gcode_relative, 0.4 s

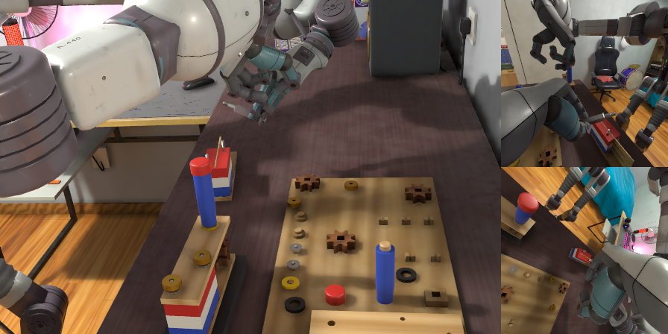R 697 -83 259, 50 29 -82, -82 47 -34, 13, tips 24 35 133, 26 82 135, 8 54 93. L 662 75 165, -61 3 -79, 26 95 -17, 0, tips 21 -45 152, 24 -72 154, 9 -55 79. Base. Camera 666 -1069 634, -2 89 -46, 100 -2 -10

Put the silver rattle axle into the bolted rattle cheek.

T2 G91 G1 X40.1 Y-57.4 Z24.5 A-2.3 B16.3 C29.2 S0.1
